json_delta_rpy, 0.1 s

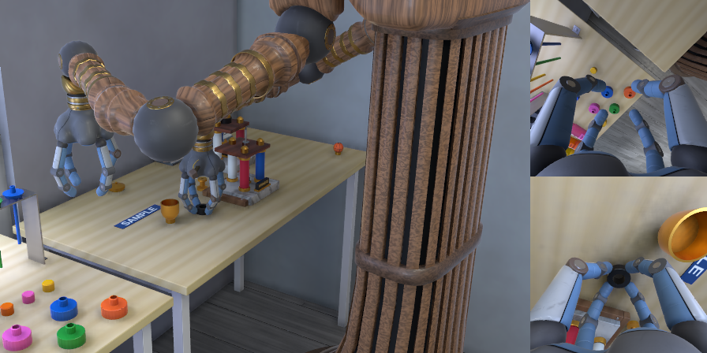R 548 86 22, 0 0 -100, 97 -24 0, 40, tips 0 -29 179, 31 0 180, 0 31 179, -30 0 180. L 446 561 268, 0 0 -100, 0 -100 0, 69, tips 0 45 179, 44 0 179, 0 -44 179, -44 0 179. Base. Camera -778 1442 874, 58 -72 -37, -77 -63 2

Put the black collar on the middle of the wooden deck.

{"right": {"position": {"x": 0.5, "y": -0.1, "z": 0.1}, "grip": 0.12, "thumb": {"thumb_x": 0.0, "thumb_y": 2.5, "thumb_z": -1.0}, "index": {"index_x": -3.3, "index_y": 0.0, "index_z": -1.4}, "middle": {"middle_x": 0.0, "middle_y": -3.3, "middle_z": -1.4}, "ring": {"ring_x": 3.2, "ring_y": 0.0, "ring_z": -1.1}}, "left": {"grip": 0.36}}
